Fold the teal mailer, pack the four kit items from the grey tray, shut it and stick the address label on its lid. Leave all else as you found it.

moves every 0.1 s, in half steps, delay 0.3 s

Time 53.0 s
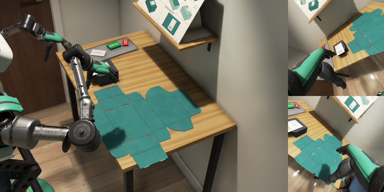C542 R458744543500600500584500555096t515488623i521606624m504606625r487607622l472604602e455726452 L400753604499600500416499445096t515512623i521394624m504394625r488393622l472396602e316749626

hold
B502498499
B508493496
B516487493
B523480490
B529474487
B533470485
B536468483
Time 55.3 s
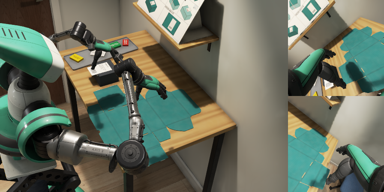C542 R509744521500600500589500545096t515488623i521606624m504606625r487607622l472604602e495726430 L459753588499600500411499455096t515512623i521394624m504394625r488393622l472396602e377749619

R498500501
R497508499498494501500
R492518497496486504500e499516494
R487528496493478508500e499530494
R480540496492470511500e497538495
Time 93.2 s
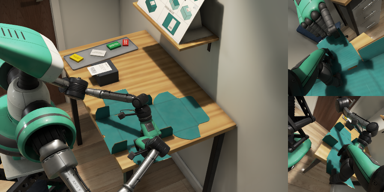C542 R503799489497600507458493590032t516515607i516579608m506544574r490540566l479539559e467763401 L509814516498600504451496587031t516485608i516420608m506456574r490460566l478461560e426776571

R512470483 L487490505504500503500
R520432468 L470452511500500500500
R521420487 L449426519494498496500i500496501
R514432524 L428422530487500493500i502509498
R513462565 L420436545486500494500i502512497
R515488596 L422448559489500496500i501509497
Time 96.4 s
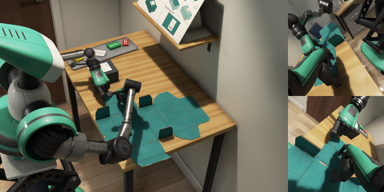C542 R479809574503600494457507590032t516515607i516579608m506544574r490540566l479539559e478772476 L448808594506599489452512587031t516485608i516421608m506456574r490460566l478461560e356770606

hold
R514510506500506500500 L514506511500504500500
R526522512500512500500 L526514520500508500500
R523528511500510500500 L527520522500510500500
R513528507501506502500 L520524517
R505526502 L511526508502504499500
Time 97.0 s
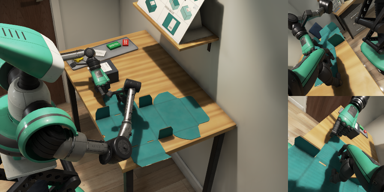C542 R481810575503600493460507591032t516515607i516579608m506544574r490540566l479539559e478772477 L450809596506599489453513588031t516485608i516421608m506456574r490460566l478461560e360771607

R502524499 L503524501
R501520497499500498500 L500514500
hold
Ri499502503
hold
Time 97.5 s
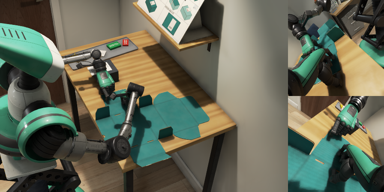C542 R483815577502600495463506593031t516515607i516578606m506544574r490540566l479539559e476773478 L454814599506599489457512590031t516484607i516421608m506456574r490460566l478461560e365773606

Ri499502504 Lt500501501
R500518496 L504506494
R500520496i499503505 L507506487
L509508482
Ri499504505 L509508482
Ri499505505 L509508482
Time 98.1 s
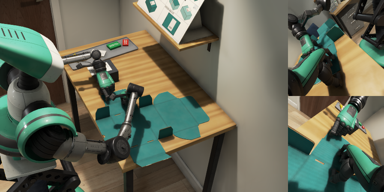C542 R483815577502600495464505593031t516515607i516577606m506544574r490540566l479539559e476773477 L454814598506599490457512590031t516485607i516421608m506456574r490460566l478461560e365774606

L510506479
Ri498507505 L507502483
Ri498510505 L505494488t499497500
L504488491t498496500
Ri498512506 L505482493498500501500t498495499
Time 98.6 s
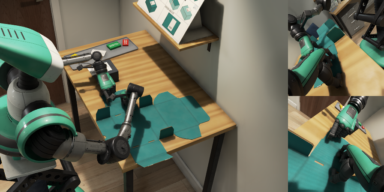C542 R483815577502600496464505593029t515515607i516574607m506544574r490540566l479539559e476774477 L455814595505599490457511590034t517488608i516421608m506456574r490460566l478461560e366774606

Ri498513506 L505474493504500503500t497494498
Ri497514506 L506470490508500503500t497494497
Ri497515506 L510466484505500502500t496493497
Ri497516505 L512462478t496493497
Ri497517505 L515462472t496493497
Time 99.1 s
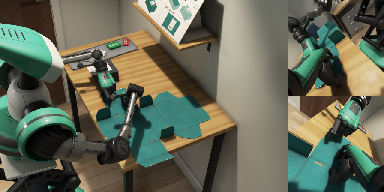C542 R483815577502600496463505593030t515515607i516574607m506544574r490540566l479539559e476773477 L456809594504600493457508590034t517488609i516421608m506456574r490460566l478461560e366773607

Ri497518505 L519466466t496493497
Ri497518505 L520474461t496493497
Ri497518504 L521482458
Ri497519504 L522490460
L521498462t497499500
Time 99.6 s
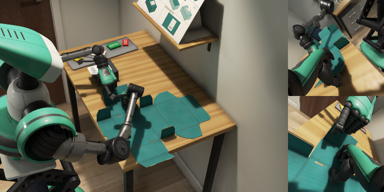C542 R483815577502600496463505593030t515515607i516576607m506544574r490540566l479539559e477773477 L458798588503600495456506590030t516483607i516421608m506456574r490460566l478461560e370772608

L518502469t497501501
L516504474t498502501
L512506483t498502501
L505508497t498502501
L496512522
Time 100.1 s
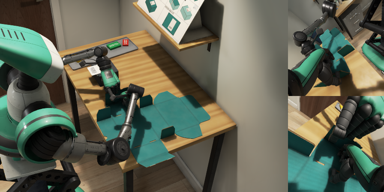C542 R483815576502600496463504593031t515515607i516578607m506544574r490540566l479539559e477774476 L463796578503600495457506590029t515482606i516421608m506456574r490460566l478461560e375774607

L485516546t498501501
L479520560498500501500t498502501
R499516503 L479516560
R500480500 L483486556495500498500t501501500
R502444495 L489458548489500496500t502500500
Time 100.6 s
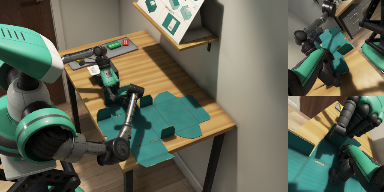C542 R483815577502600496463504593033t515515607i516581607m506544574r490540566l479539559e476774477 L460797585503600494457507590031t514485608i516421608m506456574r490460566l478461560e371772608

R506430472497498499500i500499500e528478479 L496452545483500493500
R513440442500498500500i502488498 L500456540477502489500
R520462416503498501500i502487497 L503458537474500488500
R524478405503496501500i501491498 L505460536474500488500
R524488401502496504500 L505462536474500488500
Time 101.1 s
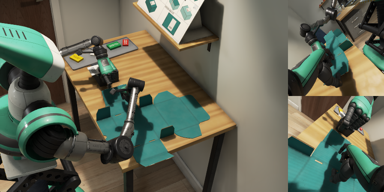C542 R485802569502600495463505593035t515515607i515585610m506544574r490540566l479539559e481771472 L458788598510597479458523588032t515485608i516421608m506456574r490460566l478461560e370770610

R521488409502496504500i500498500 L505464536477500489500
R512494440 L503478523486500494500
hold
hold
R500500500 L500500500500500500500
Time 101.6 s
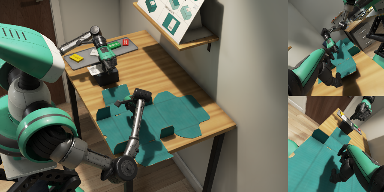C542 R490799549501600498460502592032t515515607i516579608m506544574r490540566l479539559e484773451 L459779605518591462461542582032t515485608i516421608m506456574r490460566l478461560e374770610

hold
Lt501501503i500497505m500500504
Lt503508511i502489513m499496522
Lt500517515i504480515m499473543
Lt497523511i505480509m500448544
Lt499517505i505490504m501445527
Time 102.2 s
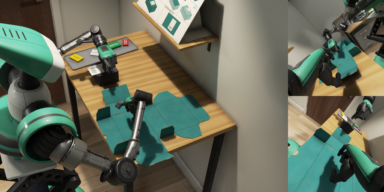C542 R490799548501600497460503592032t515515607i516579608m506544574r490540566l479539559e484773451 L459779605518591462461542582033t516486610i515418612m506457577r490460566l478461560e374770610

Lt500510500i504498501m501467507
Li503498500m501484500
Lt499502499
hold
Rt499496505i499504505 L500502500t499492501i500506501m500505500
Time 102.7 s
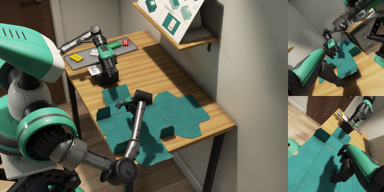C542 R490799548501600497460503592032t515515607i516579608m506544574r490540566l479539559e484773451 L459779605518591462461542582096t516511623i522397625m506399626r490460566l478461560e374770610

R500502500t499492512i499509514 L501508502t500487502i500512501m500511500
R501504502t500489515i500514515 L503512501t500484501i500512500m500511499
R503506501500498500500t501485511i501515510 L504512503497500499500t500487501i500511500m500511500
R502506499t499485505i501511503 L504512503t500489500i500512500m500512500
R502506499t501487501i500509500 L504514503t500488500i500512500m500512500
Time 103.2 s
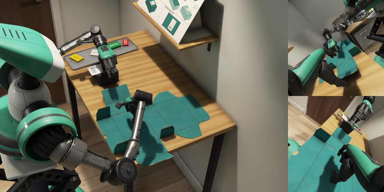C542 R490799549501600497460503592042t515509616i514587619m506544574r490540566l479539559e484773451 L459780605518591462461542582084t515502624i523404626m506402626r490460566l478461560e374770609

R500506500i500507498 L504514503t500488500i500511500m500512500
R500506500t500496499 L504512503499500498500t500490500i500512500m500512500
R501506502500498500500 L504512503t500492500i500505500m500511500
R503506501 L504512503497500499500t500498500i500505500m500505500
R502504499t500499500 L503512501i500501500
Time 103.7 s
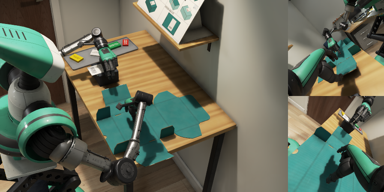C542 R490801549501600497459503591070t516490624i515605624m506544574r490540566l479539559e483773451 L460784606519590461461544581047t515483625i523422625m506421625r490460566l478461560e375771609

R502504499 L503512501t501493498i500506499m500504499r500500499l500499499
R500504500 L504512503499500498500t500498500i500502500m500502500r501500500
R500506500500498500500 L504512503t500492498i500504499m500504499r500500499
R500506500 L502512504t499502500i500499500m500499500r500500501l501500500
R503506501 L502512504498500501500t500502500
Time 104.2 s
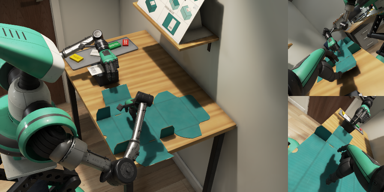C542 R491802549501600497458503591073t515488623i515606623m506544574r490540566l479539559e483774451 L461787607520589459461545580031t515476624i523430625m506430625r490460566l478461559e376772608

R503510501 L504512503
R500522500 L503514501497502499500
R499530498 L503512501
R500528500 L504512503499500498500
R500522500 L504512503
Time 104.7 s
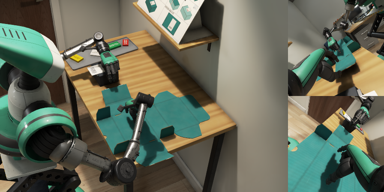C542 R491805549501600497458503590072t515488623i515606623m506544574r490540566l479539559e483775452 L462791608520588458462547580031t515476624i523430625m506430625r490460566l479461559e377773607

R500518500 L504514503
R500516500 L504514500498500501500
R500514500 L505522493
R499516498 L508530485
R499522498 L510532479
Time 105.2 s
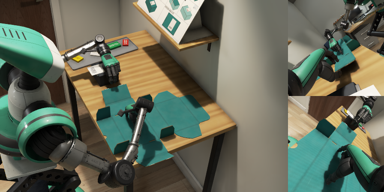C542 R491811549501600497457503590073t515488623i515606623m506544574r490540566l479539559e481776451 L463794608521588457462548579031t515477624i523430625m506430625r490460566l479461559e379774606

R500526500i500499500 L513530478
R500526500 L514528475
L513524478
Rt500502501 L508512489
Ri500498501 L504504498
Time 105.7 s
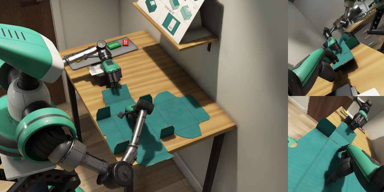C542 R491812549501600500457500590074t515486622i515606623m506544574r490540566l479539559e481777451 L465802603520588456463548579031t515477624i523430625m506430625r490460566l479461559e380777604

R499526498495500498500t500503501i500496502
Ri500494502
Rt500504501i501493502
Ri501492502
Rt500505502
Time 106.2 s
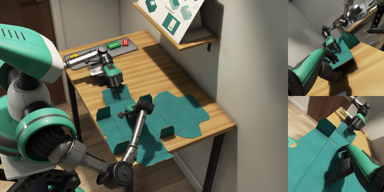C542 R491812549501600500457500590074t515486622i515605624m506544574r490540566l479539559e481777450 L466804600520588456462548579032t515477624i523430625m506430625r490460566l479461559e379778603

Rt500506502i501490503 L504502504
Rt501507502i502489503
Ri502488503
Rt501508502i502487503
Rt500508503
Rt500509503
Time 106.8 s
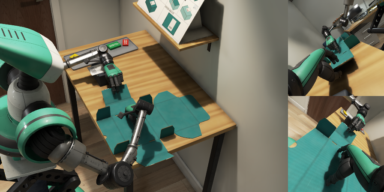C542 R491812550501600501457499590074t515485622i515604624m506544574r490540566l479539559e480777450 L467804601520588456462548579032t515477624i523430625m506430625r490460566l479461559e380778603

Rt500510503 Lt500499500m500501500
Lt500496500i500503500m500504500
Rt500511503
Lt500496500i500504500m500504500
Rt500511503 Lt500497500i500504500m500504500
Rt500511503 Lt500497500m500504500
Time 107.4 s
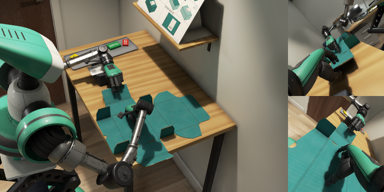C542 R491812550501600501457499590074t515485622i515604624m506544574r490540566l479539559e480777450 L467804601520588456462548579027t515474624i523431625m506432625r490460566l479461559e380778603

Rt500512503i501487503 Lt500497500i500504500m500504500
Lt500497500i500504500m500504500
Rt500513503 Lt500497500i500504500m500504500
Lt499497500i500504500m500504500
Lt499497500i500504500m500504500
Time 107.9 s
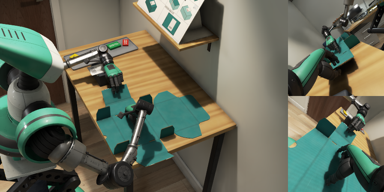C542 R491812549501600501457500590073t515486622i515604624m506544574r490540566l479539559e480777450 L467804601520588456462548579017t515470624i523437625m506438625r490460566l479461559e380778603

Rt500511503 Lt500497500i500504500m500504500
Rt500510502 Lt500497500i500504500m500504500
Rt500508502 Lt500496500i500504500m500504500
Rt500507501 Li500504500m500505500
Rt500506501 Lt500501500i500505500m500499500
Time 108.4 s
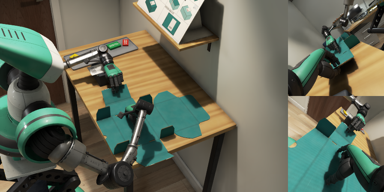C542 R491812549501600501457500590072t515487622i515604624m506544574r490540566l479539559e481777450 L467804601520588456462548579006t515465624i523443625m506444625r490460566l479461559e380778603

Lt501491497i499503499m500504498r500500499
Rt500505501 L504502503500500500500t502479492i498508496m499509495r500500497l500500498
L503500501t504469485i497512493m499514492
L507476492t504472486i497513493r500500497l501500497
L514446479503500501500t504473487i497514494m499515492r500500497
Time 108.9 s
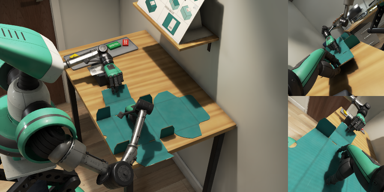C542 R491812549501600500457500590072t515487622i515604624m506544574r490540566l479539559e481777451 L467804601520588456463548579001t515463624i524447626m506447625r490460566l479461559e380778603

L521432467514500506500r500500497l501500498
L523434457526500512500t503475488i496514494r500500497l500500498
L521448458530498514500
L520462463530498516500r500500497l500500498
L517472467532500515500
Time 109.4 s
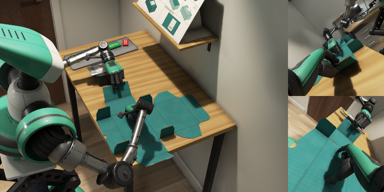C542 R491812550501600500457500590072t515487622i515604624m506544574r490540566l479539559e481777451 L470793595518591463461542582000t516460623i526448625m508448625r490460561l479460555e381776605

L517474467532500515500r500499498l500499498
L518478464530500516500
L520482463530500516500
L520484461532500515500t503475488m497514491r499499499l500499499
L520486461532500515500
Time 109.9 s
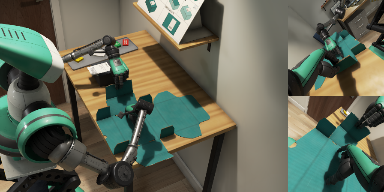C542 R491812550501600500457500590072t515487622i515604624m506544574r490540566l479539559e481777451 L474784586505600491457510590000t516460623i525448625m508448625r490460558l479460552e390770608

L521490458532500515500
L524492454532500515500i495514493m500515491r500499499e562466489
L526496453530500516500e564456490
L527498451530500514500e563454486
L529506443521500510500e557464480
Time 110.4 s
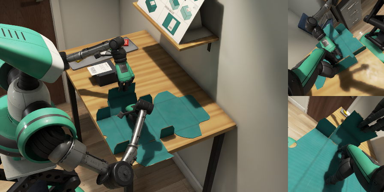C542 R491812550501600500457500590072t515487622i515604624m506544574r490540566l479539559e481777451 L478781576490597521458477588000t515460623i525448625m504448625r490459557l478459551e405763606

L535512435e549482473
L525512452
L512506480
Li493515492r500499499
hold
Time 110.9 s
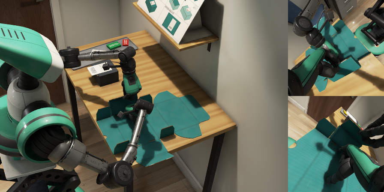C542 R491811550501600500457500590069t515489623i515602624m506544574r490540566l479539559e481777451 L485782562481590539461457582000t515460623i526448625m505448625r490458556l478459551e419755601

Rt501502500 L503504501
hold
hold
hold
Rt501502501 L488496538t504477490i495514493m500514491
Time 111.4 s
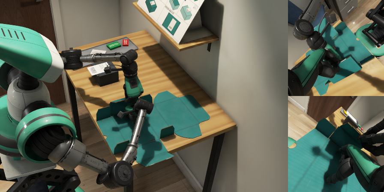C542 R491811550501600500457500590068t515490623i515602624m506544574r490540566l479539559e481777451 L485782561482591538461458582000t515460623i525448625m505448625r490457556l478459551e419756600

R502528495i502489503 L471490571495500498500t502489496i497506497m500506496
L468494574485500492500t499500500i500499500m499500500
L475500562474500488500t500501500m499499500
L480504550470500488500t500501500i501498500m500498500
L481506547467500488500t500501500i500498500m500498500
